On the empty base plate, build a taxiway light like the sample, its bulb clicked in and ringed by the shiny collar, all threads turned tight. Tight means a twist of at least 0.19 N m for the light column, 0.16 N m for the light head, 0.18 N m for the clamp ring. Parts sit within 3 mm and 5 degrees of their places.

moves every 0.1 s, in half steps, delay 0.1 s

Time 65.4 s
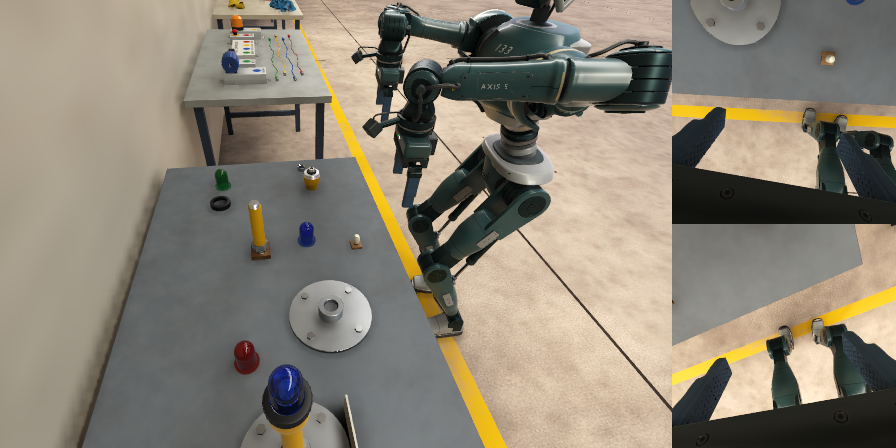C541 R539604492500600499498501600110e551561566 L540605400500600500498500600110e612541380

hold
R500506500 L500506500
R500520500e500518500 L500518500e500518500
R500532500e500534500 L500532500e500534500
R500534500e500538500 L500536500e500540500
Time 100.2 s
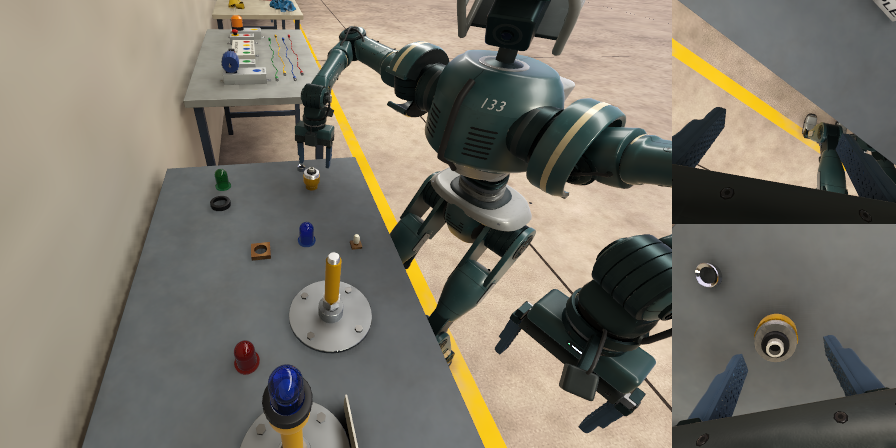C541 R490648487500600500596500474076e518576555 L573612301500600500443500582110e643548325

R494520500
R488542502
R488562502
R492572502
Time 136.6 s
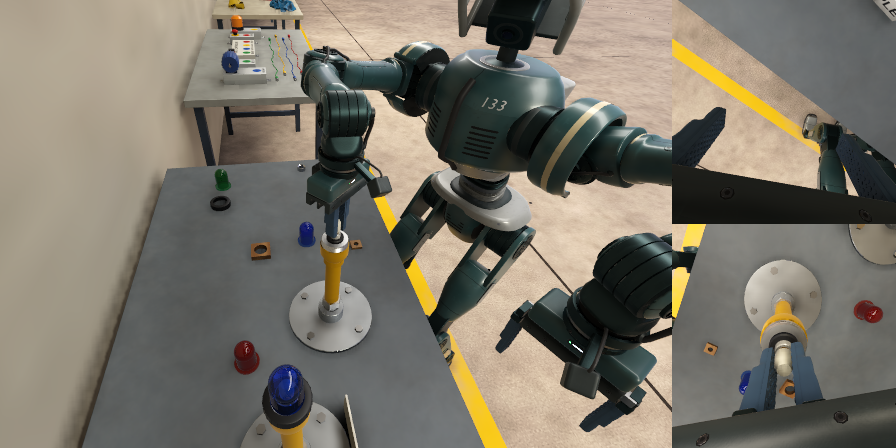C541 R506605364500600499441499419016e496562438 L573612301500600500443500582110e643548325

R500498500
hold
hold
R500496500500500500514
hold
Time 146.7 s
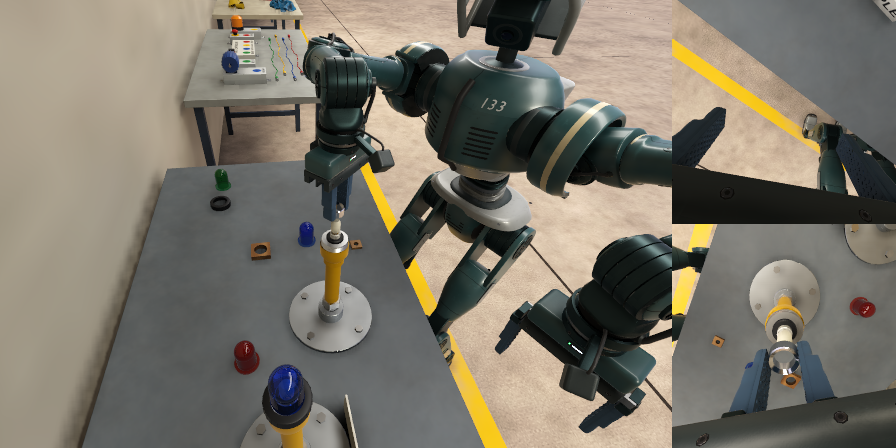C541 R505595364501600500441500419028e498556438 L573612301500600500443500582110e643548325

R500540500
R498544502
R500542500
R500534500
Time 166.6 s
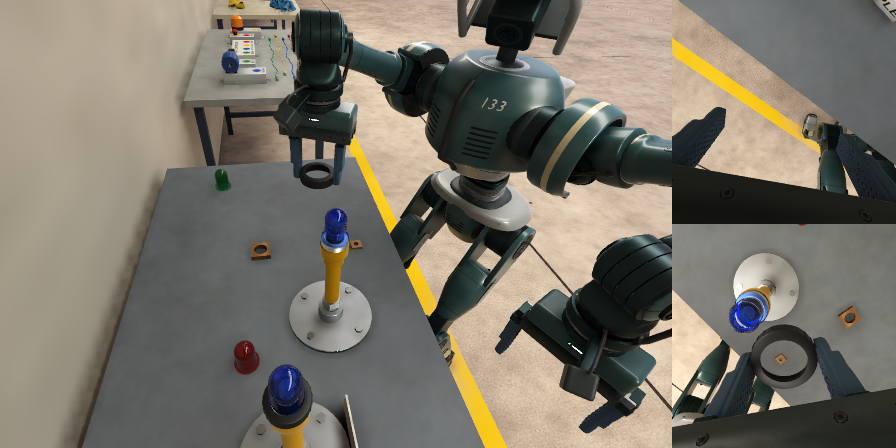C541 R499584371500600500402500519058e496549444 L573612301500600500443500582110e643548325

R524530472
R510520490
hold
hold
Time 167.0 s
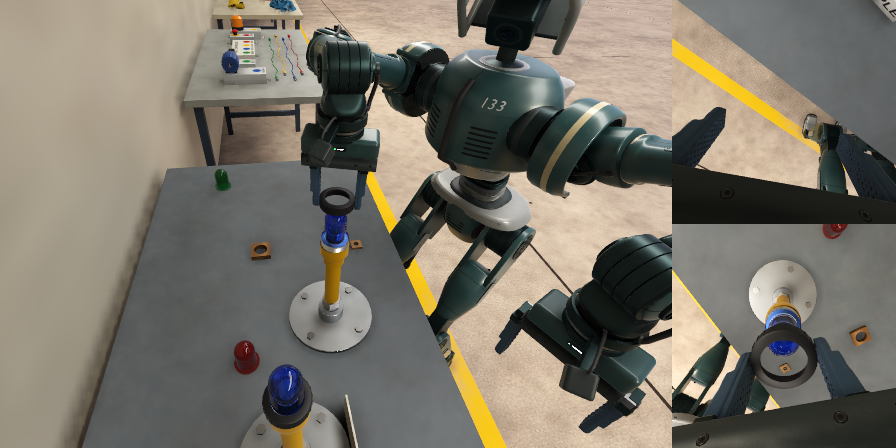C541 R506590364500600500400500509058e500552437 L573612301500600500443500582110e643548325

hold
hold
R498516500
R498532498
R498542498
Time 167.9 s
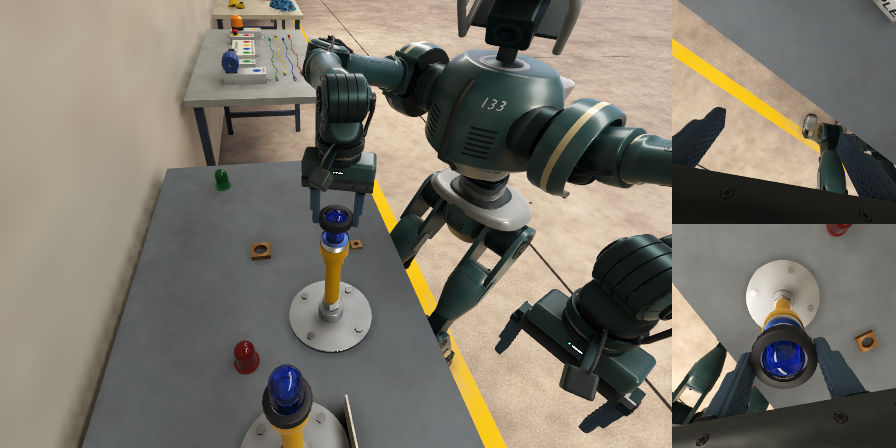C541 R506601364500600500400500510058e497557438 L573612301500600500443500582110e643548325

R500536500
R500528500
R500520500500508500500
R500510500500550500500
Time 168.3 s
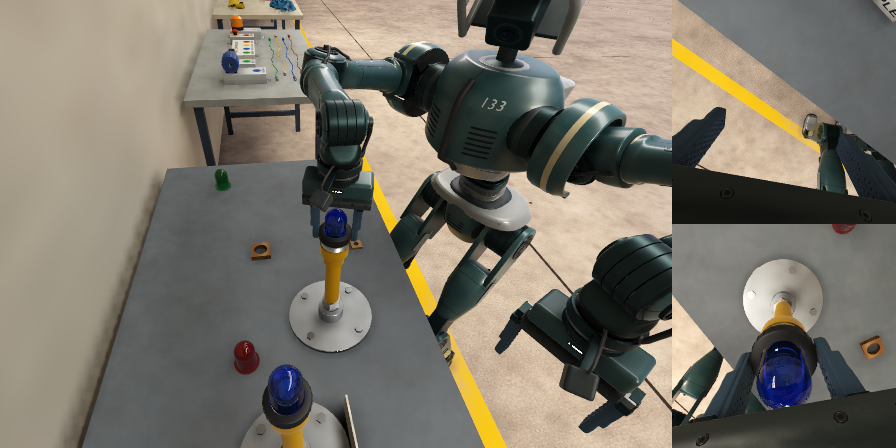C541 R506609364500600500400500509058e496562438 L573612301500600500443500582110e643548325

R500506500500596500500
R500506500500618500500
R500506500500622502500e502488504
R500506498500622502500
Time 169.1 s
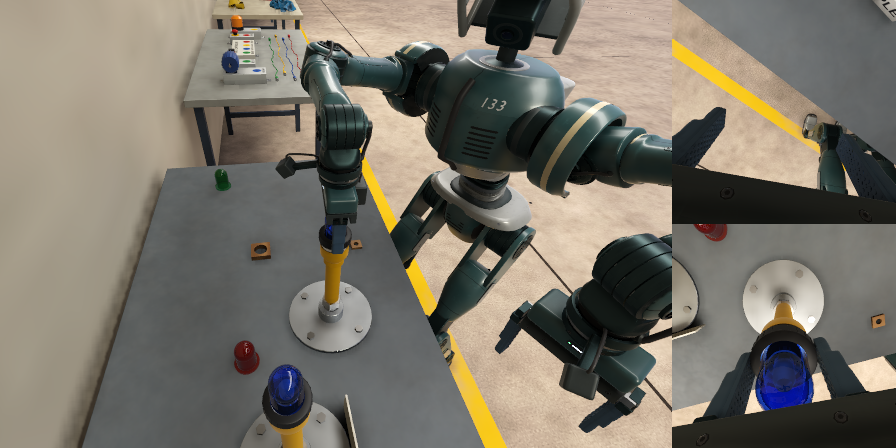C541 R506610364500600500500500600058e496559438 L573612301500600500443500582110e643548325

R500506498500622502500e506484500
R500506498500622502500
R498506498500622502500
R498506498500622502500
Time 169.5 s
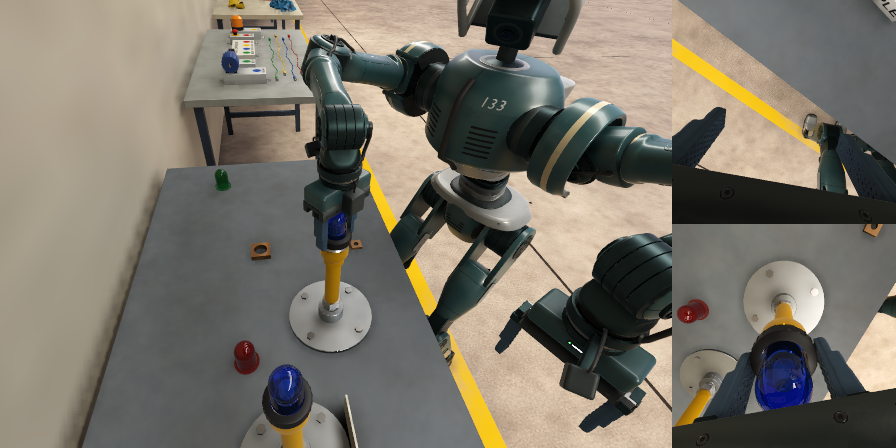C541 R506610364500600500578500563058e497556438 L573612301500600500443500582110e643548325

R498504498500622502500
R498504498500622502500e508484500
R498504498500622502500
R498504500500622502500
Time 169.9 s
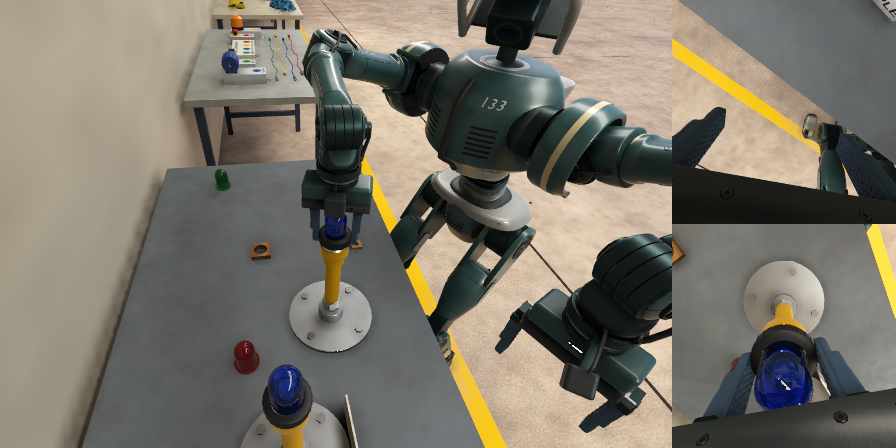C541 R506610364501600500598499478058e498553439 L573612301500600500443500582110e643548325

R498504500500622502500
R498504500500622502500e512478498
R498504500502622502500
R498504500502624502500
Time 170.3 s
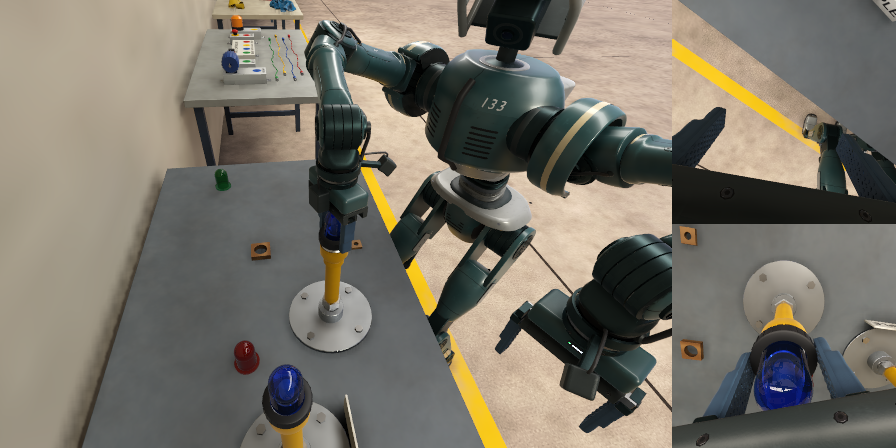C541 R506610364501600499544499410058e500549439 L573612301500600500443500582110e643548325

R498504502502624502500
R498504502502622502500
R498504502502622502500
R498504502502622502500
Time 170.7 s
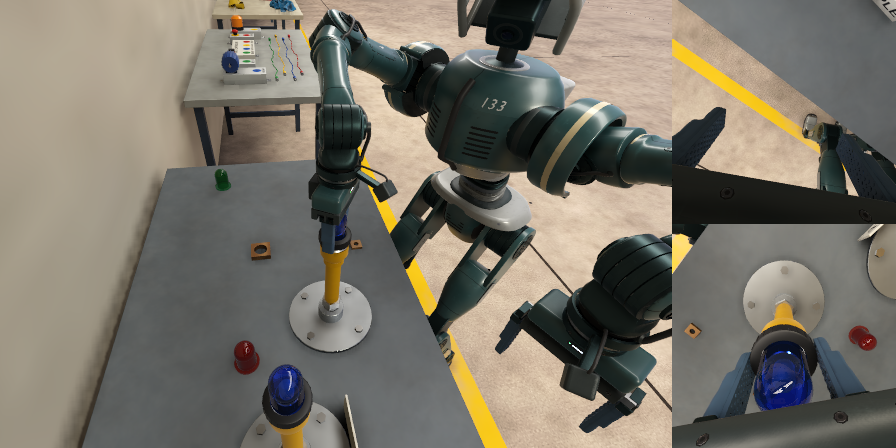C541 R505610364501600499456499410058e502545439 L573612301500600500443500582110e643548325

R500504502502614502500e522478492
R500504502502572500500
R498504500502528500500
hold
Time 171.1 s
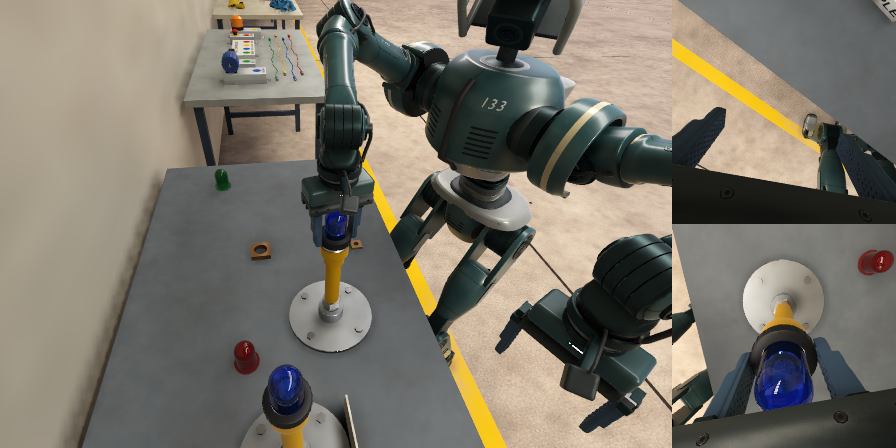C541 R506610364500600499407500464058e506541438 L573612301500600500443500582110e643548325

hold
R500504502502500500511
hold
R500502500
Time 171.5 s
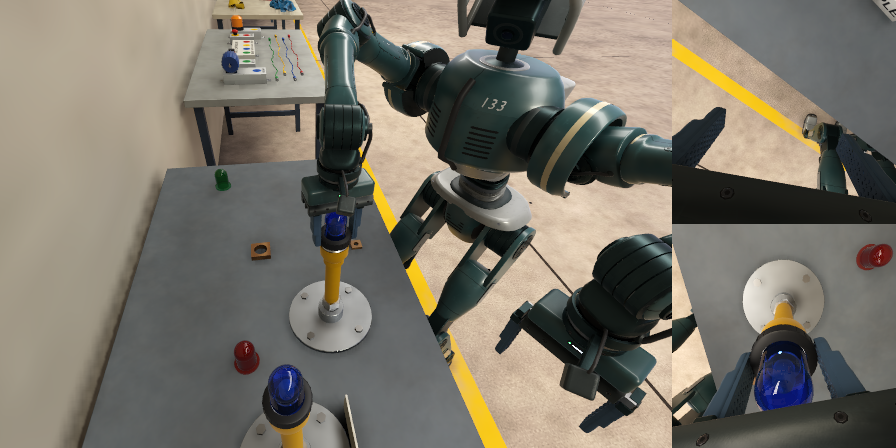C541 R505610364500600499406500466063e506541438 L573612301500600500443500582110e643548325

hold
R500498500500492500500
R500496500500450500500
R502496502500404500500
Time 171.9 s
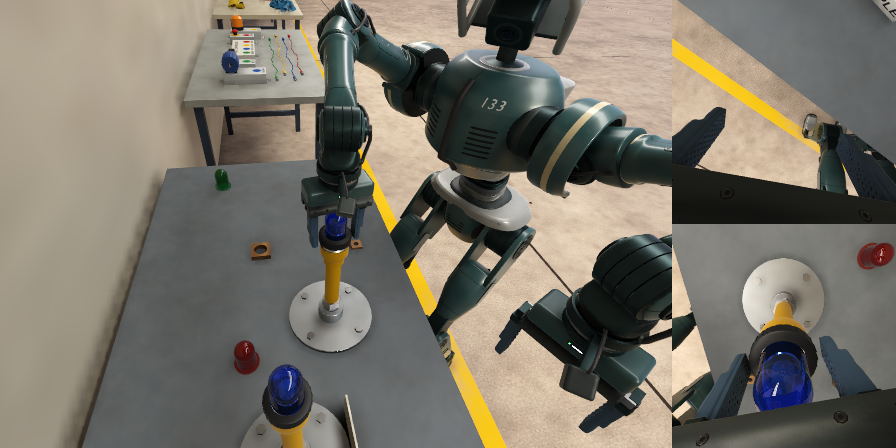C541 R505611364500600500407500464069e506541438 L573612301500600500443500582110e643548325

R500498502500384500500
R500500502500380498500
R500500500502380498500
R500500500500378500500
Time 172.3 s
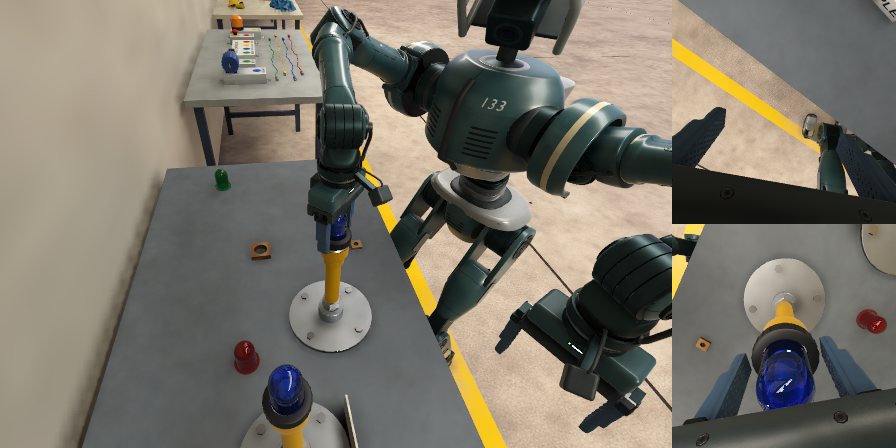C541 R506610364500600500459500409069e502545439 L573612301500600500443500582110e643548325

R500500500500378500500
R500500500500380500500
R500500500500380500500
R500500500500380500500e494510500
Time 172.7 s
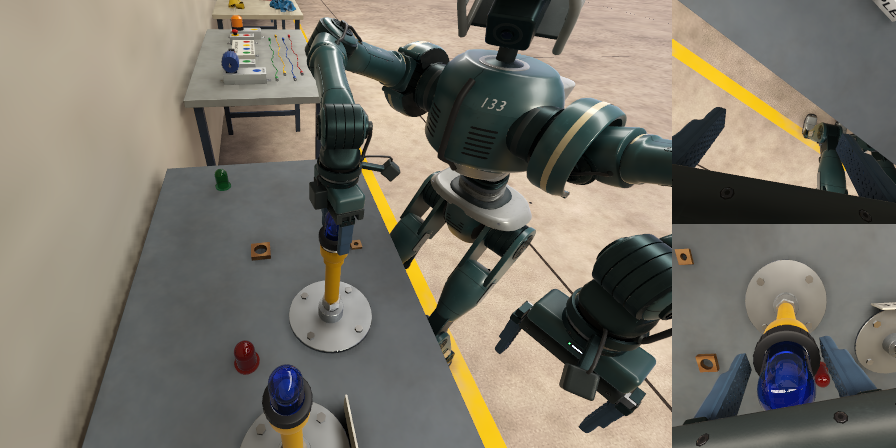C541 R506610364500600500546500411069e500549439 L573612301500600500443500582110e643548325

R500502500502380498500
R502500498502378498500
R502500500500378500500
R500500500500380500500
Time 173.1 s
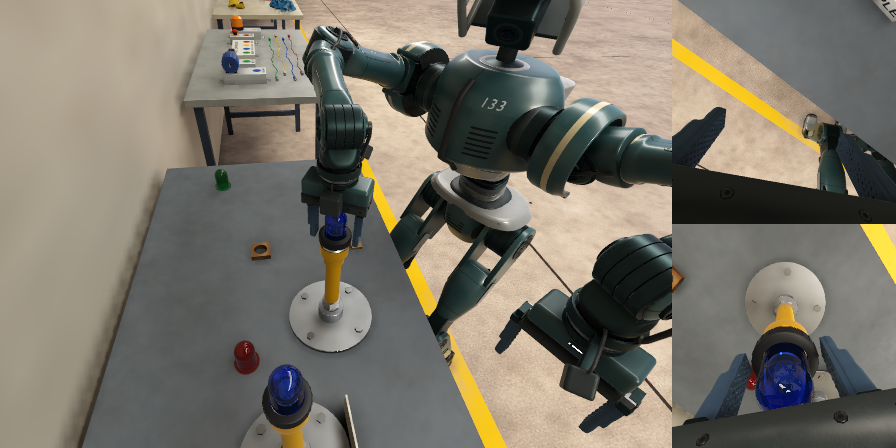C541 R506610364500600500600500493069e498553439 L573612301500600500443500582110e643548325

R500500500500380498500
R500502500500378498500
R500500500500378500500
R500500500500380500500
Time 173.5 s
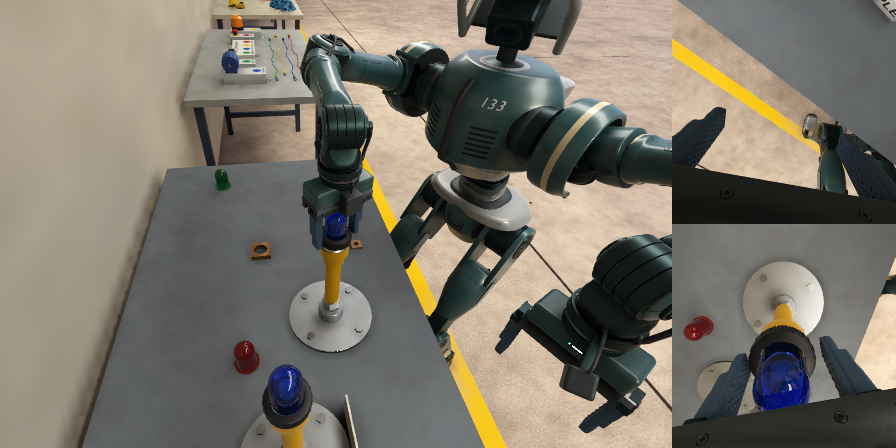C541 R506610364500600500576500565069e497556439 L573612301500600500443500582110e643548325

R500500500502380498500
R500500500502380498500
R500500500500378500500
R500500500500378500500e498504502
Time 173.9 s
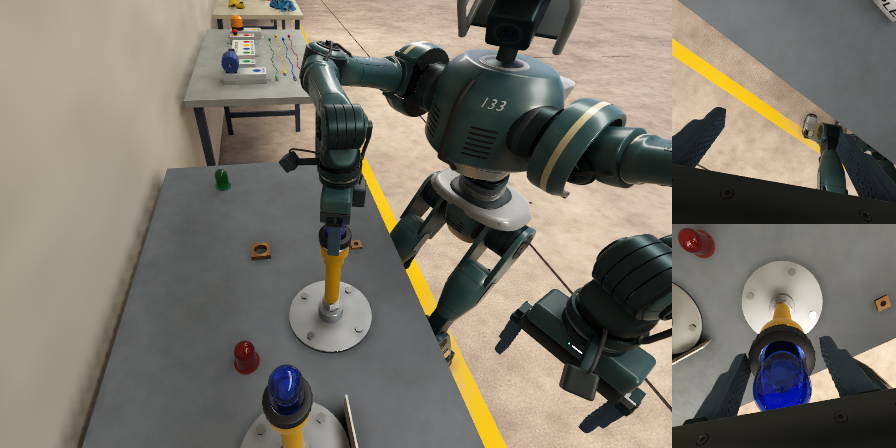C541 R506610364500600500496500600069e496559439 L573612301500600500443500582110e643548325

R500500500500380500500
R502500500500380498500
R500502500502378498500
R500502500502386500483
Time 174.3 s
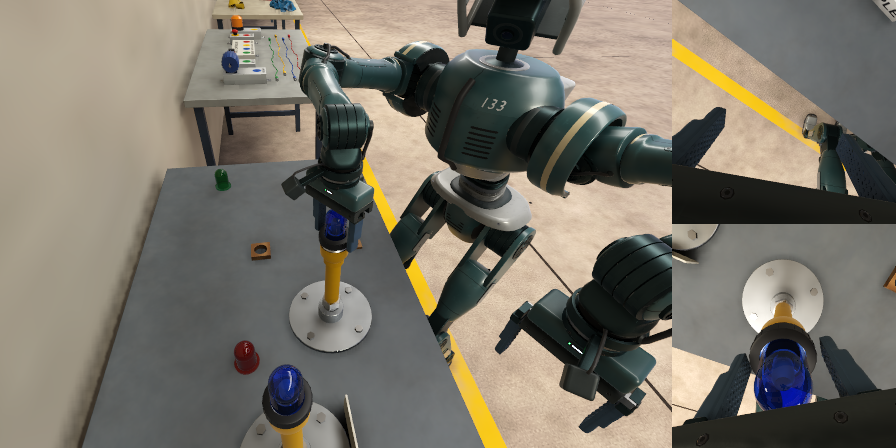C541 R506610364500600500420500559069e495561439 L573612301500600500443500582110e643548325

R500500498500430500500
R500498500500474500500
hold
R502500500500508500500
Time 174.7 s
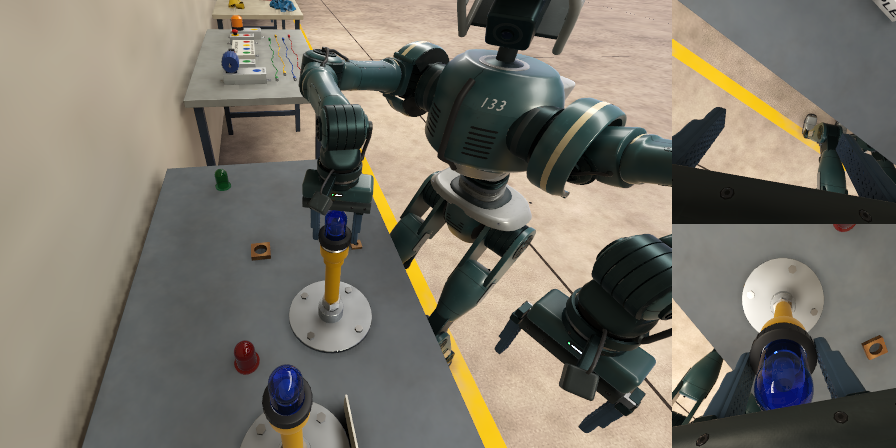C541 R506610364500600500400500509058e495562438 L573612301500600500443500582110e643548325

R502500500500550500491
R502500500500596500500
R500500500500616500500
R500500500500620502500e504484502
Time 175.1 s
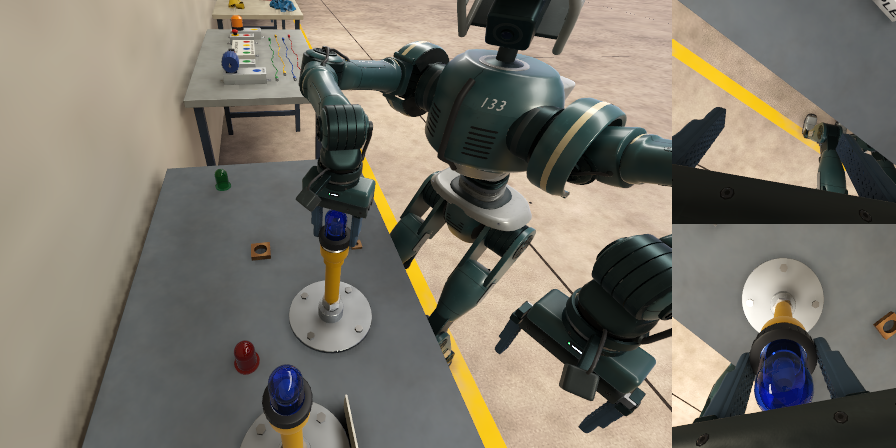C541 R506610364500600500410500543058e495562438 L573612301500600500443500582110e643548325

R500500500500622502500
R498500500500622502500
R498500502500622502500
R498500502500622502500
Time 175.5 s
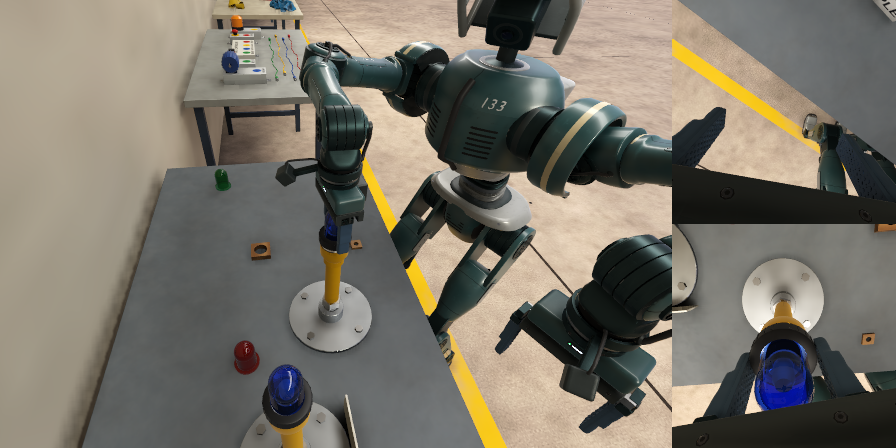C541 R506610364501600500478500597058e496559439 L573612301500600500443500582110e643548325

R498500502502620502500
R498500504502620502500
R498500504502620504500
R498500506502622502500e508476500
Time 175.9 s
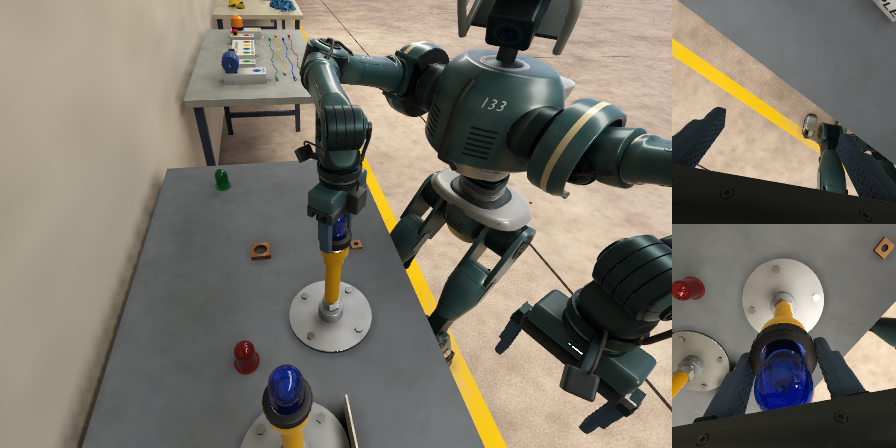C541 R506610364501600499562500578058e496557439 L573612301500600500443500582110e643548325

R498500506502622502500
R498500506502622502500
R500500506502622502500
R500500506502620502500
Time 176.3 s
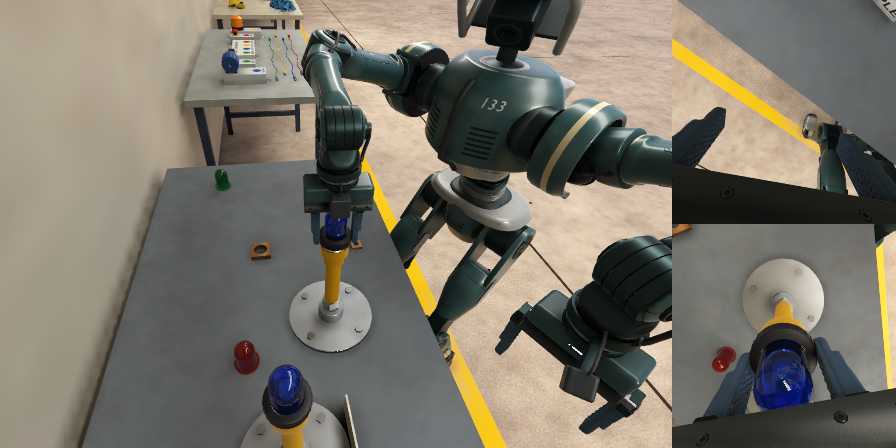C541 R506610363501600499600499500058e498553439 L573612301500600500443500582110e643548325

R500500508502620502500
R502498506502620502500
R502498506504620500500
R502498506502622500500
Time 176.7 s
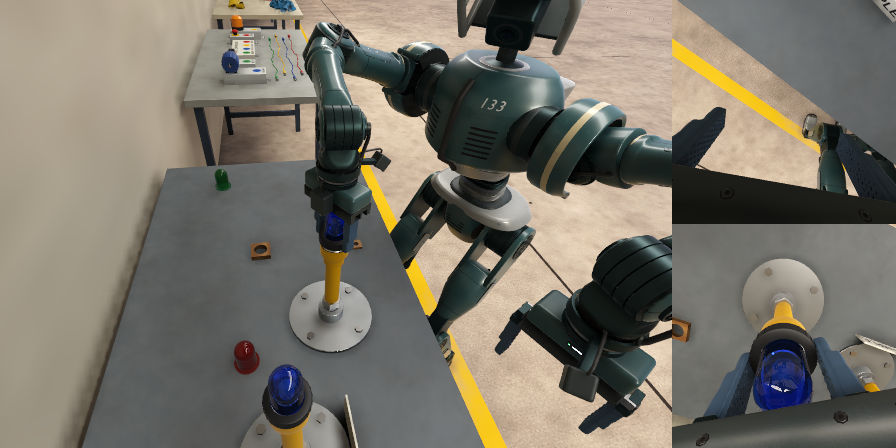C541 R505610363500600499562499422058e499550439 L573612301500600500443500582110e643548325

R502498506502622500500
R504498504502620500500e518474496
R504498504502620500500
R502498504502620500500
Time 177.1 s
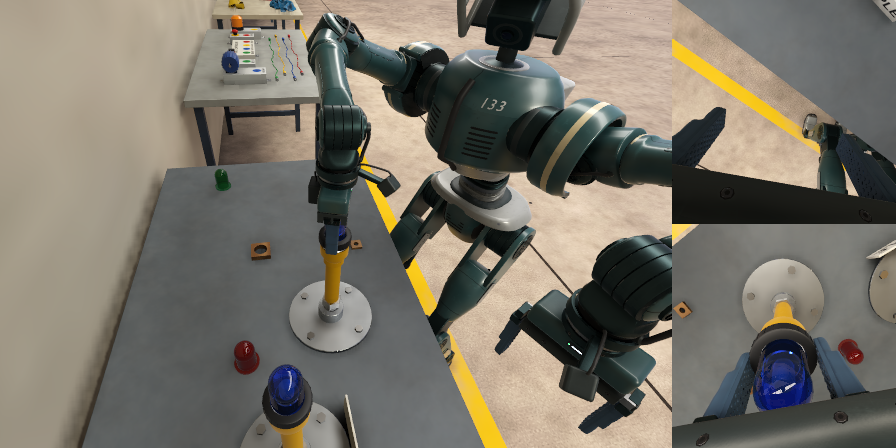C541 R505610364500600499477499403058e501546439 L573612301500600500443500582110e643548325

R502498502502620500500
R502498502502612500500
R502498502502572500500
hold
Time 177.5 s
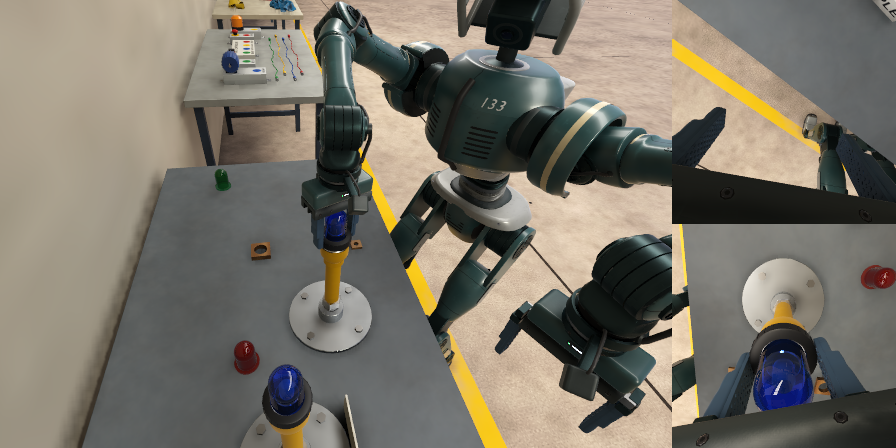C541 R505611364500600499408500461058e505542438 L573612301500600500443500582110e643548325

hold
R500498500500500500500
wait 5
R500496500
hold
hold
R500496500500500500511
hold
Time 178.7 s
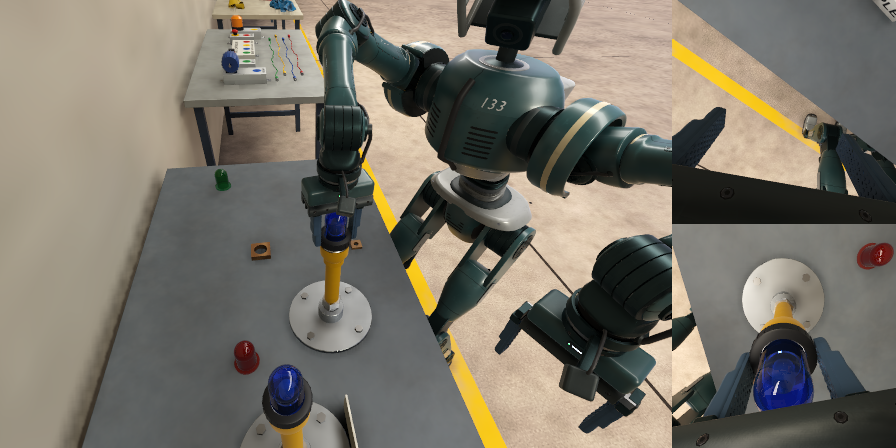C541 R505611364500600500406500466058e505541438 L573612301500600500443500582110e643548325

hold
hold
R500502500502474500500
R502500500502426500500
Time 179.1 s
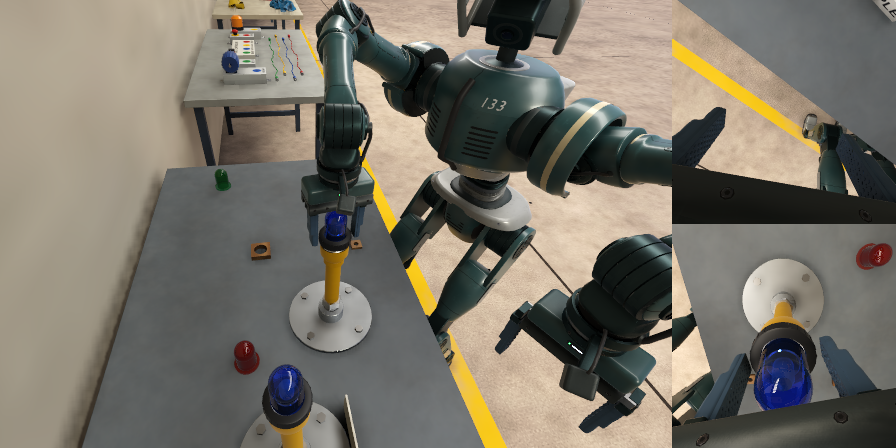C541 R505610364500600499406500466069e505541438 L573612301500600500443500582110e643548325

R502500500500392498500
R500502502500380498500
R498502502500380500500
R500500500500380500500
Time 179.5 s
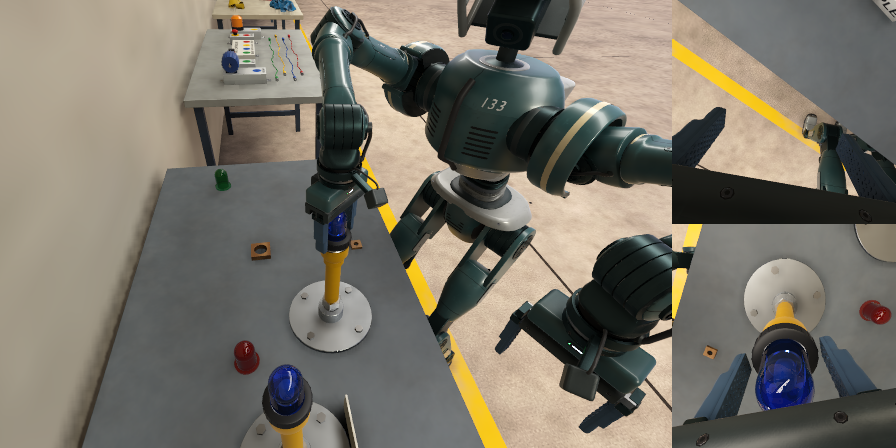C541 R506610364500600500460500409069e502546439 L573612301500600500443500582110e643548325

R500500500500378500500
R500500500500378500500
R500500500502380500500
R502500498502380500500e496514498
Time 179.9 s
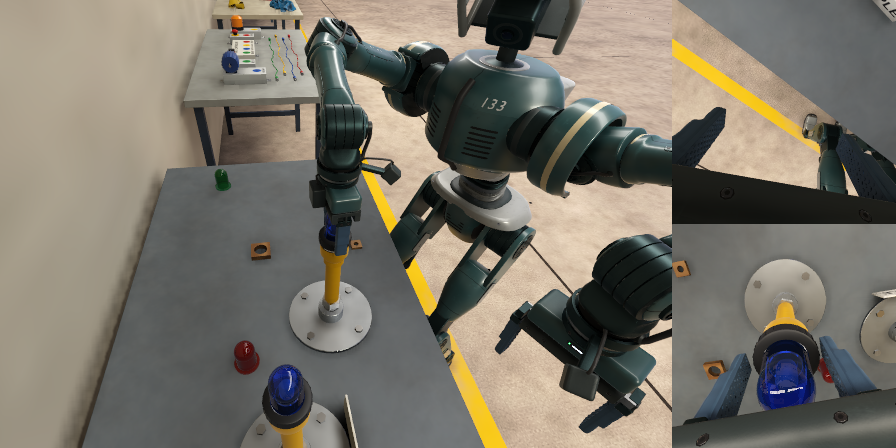C541 R505610364500600500536500407069e499549439 L573612301500600500443500582110e643548325

R502502500500380498500
R500500500500378498500
R498500500500378500500
R500500500500380500500
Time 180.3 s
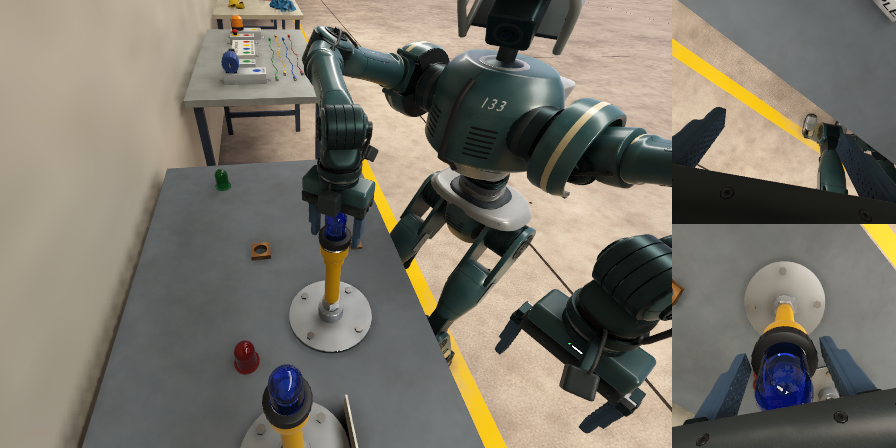C541 R506610364500600500596500470069e498553439 L573612301500600500443500582110e643548325

R502500500500380500500
R500500500502378500500
R500500500502378498500
R500500500502380498500e498508500
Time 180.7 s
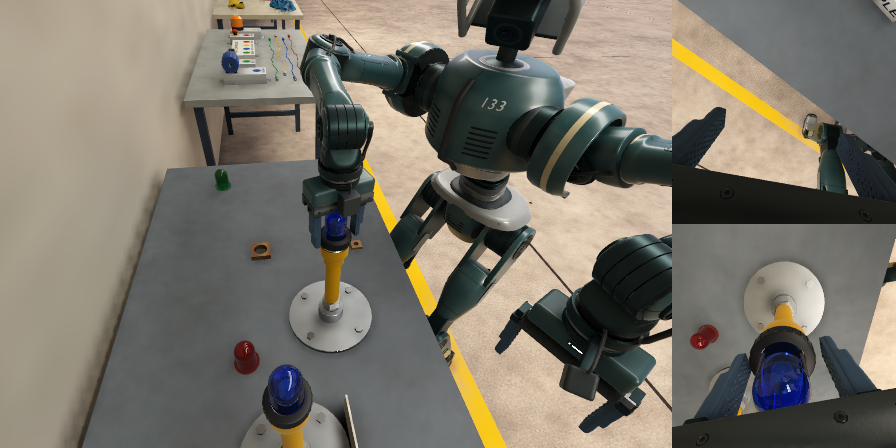C541 R506610364500600500583500557069e497556439 L573612301500600500443500582110e643548325

R500500500500380498500
R500500500500380500500
R500502500500378500500
R500500500500378498500
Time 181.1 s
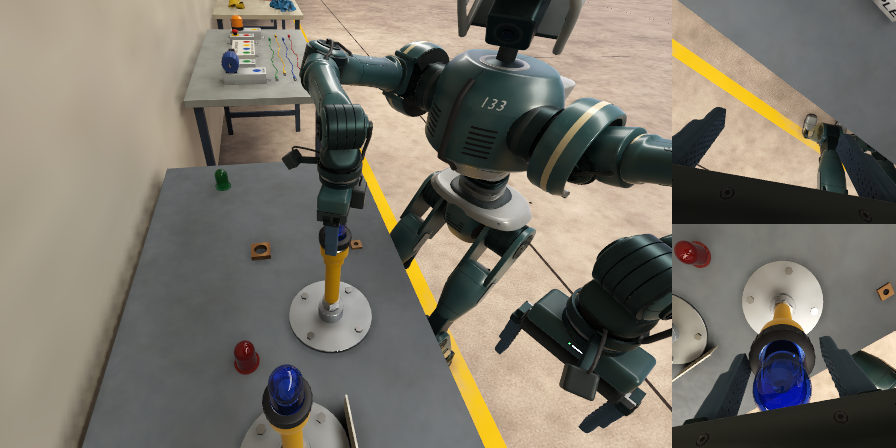C541 R506610364500600500508500600069e496559439 L573612301500600500443500582110e643548325

R502500500500380498500
R500500500500380500500
R500500500502378500500
R500500500502378500500
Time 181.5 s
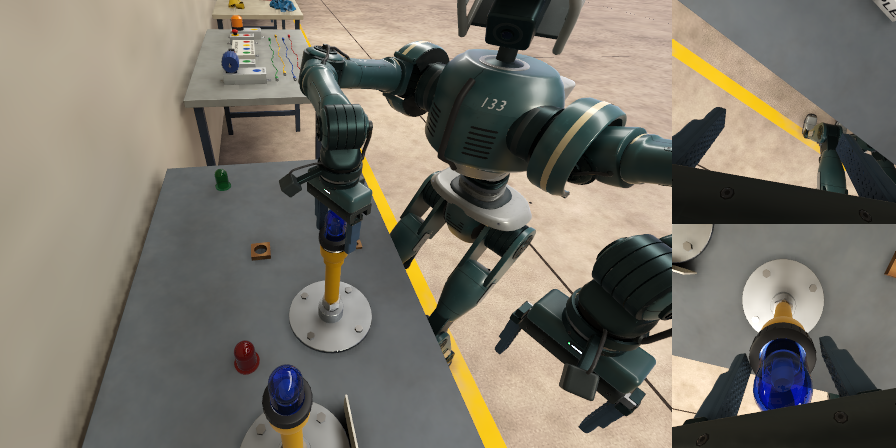C541 R506610364500600499427501568069e495561439 L573612301500600500443500582110e643548325

R502500498500406500483
R500500500500454500500
hold
hold
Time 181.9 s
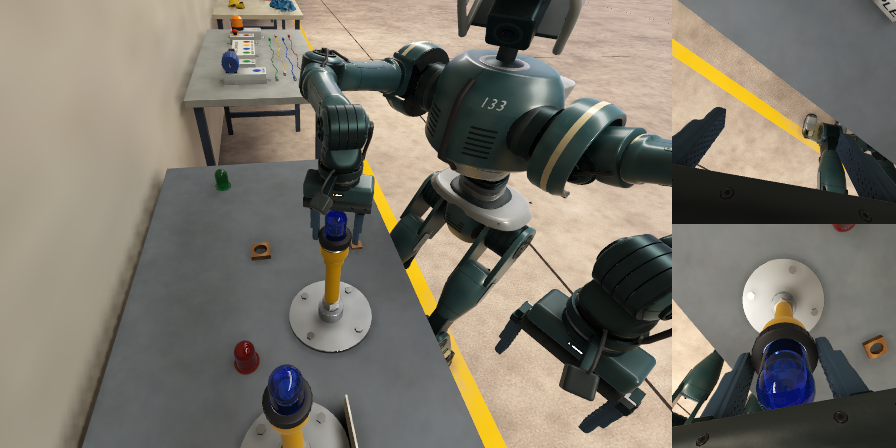C541 R506610364500600500400500509059e495563438 L573612301500600500443500582110e643548325

hold
hold
R502500500500526500490
R502500500500574500500
R500500500500608500500e502488504
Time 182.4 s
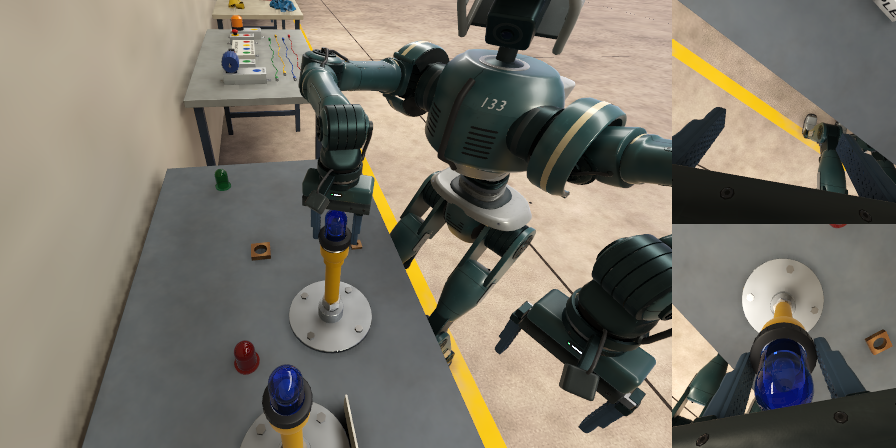C541 R506610364500600500406500533059e495562438 L573612301500600500443500582110e643548325

R500500500500620500500
R500500500500622502500
R500500500500622502500
R498500502500620502500
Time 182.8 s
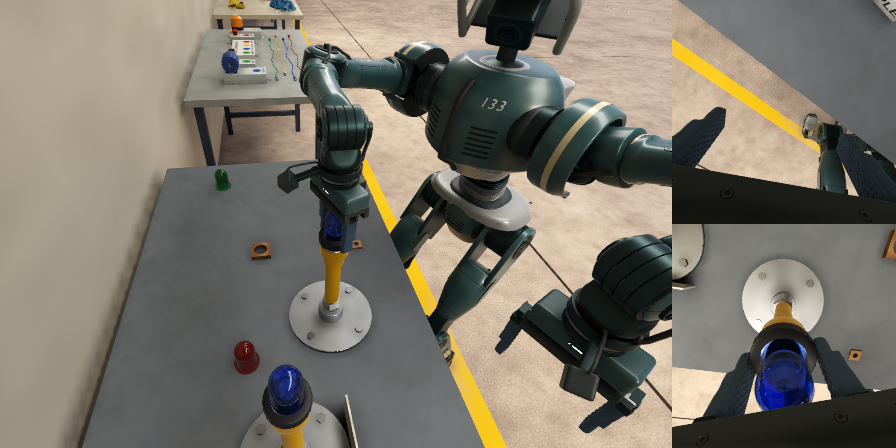C541 R506610364500600500457500590058e496560439 L573612301500600500443500582110e643548325

R498500502500620502500
R498500502500622502500e504482502
R498500502500622502500
R498500504500622502500
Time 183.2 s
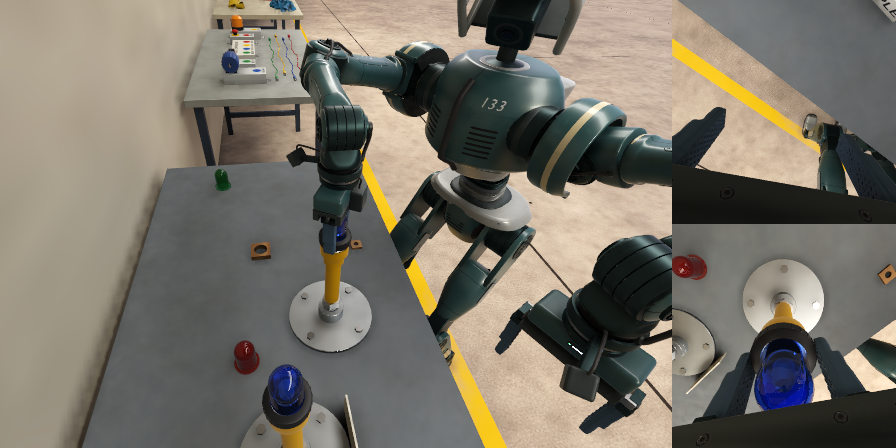C541 R506610364501600500553500585058e496557439 L573612301500600500443500582110e643548325

R498500504500622502500
R498500504502622502500
R498500506502620502500
R500500506502620502500e508480502
